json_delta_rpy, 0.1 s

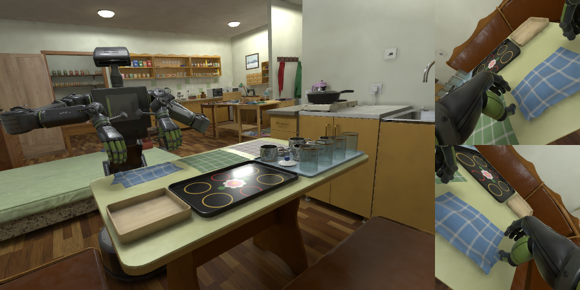R 498 -99 90, 10 1 -100, 96 27 9, 37, tips 16 22 124, 21 74 125, 4 75 125, -12 75 122, -28 78 110. L 466 116 91, 9 0 -100, -100 -4 -9, 34, tips 16 -26 123, 21 -73 125, 4 -76 125, -12 -75 122, -28 -76 109. Base. Camera 1454 -180 328, -85 47 -23, 50 86 -7

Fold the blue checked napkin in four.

{"right": {"position": {"x": 11.3, "y": 3.1, "z": -4.6}, "rotation": {"roll": -0.1, "pitch": 1.2, "yaw": 0.6}, "grip": 0.22, "thumb": {"thumb_x": 0.1, "thumb_y": -1.1, "thumb_z": 0.4}, "ring": {"ring_x": 0.0, "ring_y": -1.4, "ring_z": 0.0}, "little": {"little_x": 0.0, "little_y": -1.4, "little_z": 0.0}}, "left": {"position": {"x": 8.3, "y": 0.5, "z": -4.9}, "rotation": {"roll": -0.1, "pitch": 1.1, "yaw": 1.4}, "grip": 0.34, "thumb": {"thumb_x": -0.2, "thumb_y": -1.0, "thumb_z": 0.4}, "middle": {"middle_x": 0.0, "middle_y": 1.7, "middle_z": 0.8}, "ring": {"ring_x": 0.0, "ring_y": 1.1, "ring_z": 0.0}, "little": {"little_x": 0.0, "little_y": 2.0, "little_z": 0.0}}}
